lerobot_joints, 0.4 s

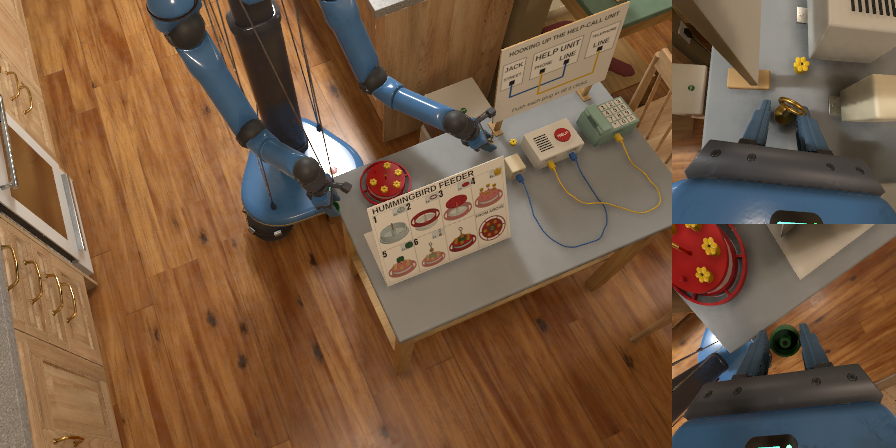R joints -21 28 93 12 -109 140, 566 17 119, 11 25 -96, 92 -40 0, 43. L joints 31 18 83 -31 -77 -126, 498 592 22, 7 62 -78, 99 -11 0, 37. Torso joints 641. Base. Camera 1340 -151 1690, -41 9 -91, 35 93 -7
{"right_j1.pos": -20.9, "right_j2.pos": 27.9, "right_j3.pos": 93.0, "right_j4.pos": 11.9, "right_j5.pos": -109.2, "right_j6.pos": 139.6, "right_grip.pos": 45, "left_j1.pos": 30.6, "left_j2.pos": 18.1, "left_j3.pos": 82.9, "left_j4.pos": -30.9, "left_j5.pos": -77.2, "left_j6.pos": -126.5, "left_grip.pos": 40, "t1.pos": 641.3, "forward.pos": 0.0, "left.pos": 0.0, "turn_left.pos": 0.0}

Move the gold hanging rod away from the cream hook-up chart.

{"right_j1.pos": -20.9, "right_j2.pos": 27.9, "right_j3.pos": 93.1, "right_j4.pos": 11.9, "right_j5.pos": -109.2, "right_j6.pos": 139.6, "right_grip.pos": 35, "left_j1.pos": 30.5, "left_j2.pos": 18.2, "left_j3.pos": 82.7, "left_j4.pos": -30.9, "left_j5.pos": -77.1, "left_j6.pos": -126.4, "left_grip.pos": 0, "t1.pos": 641.3, "forward.pos": 0.0, "left.pos": 0.1, "turn_left.pos": 0.0}
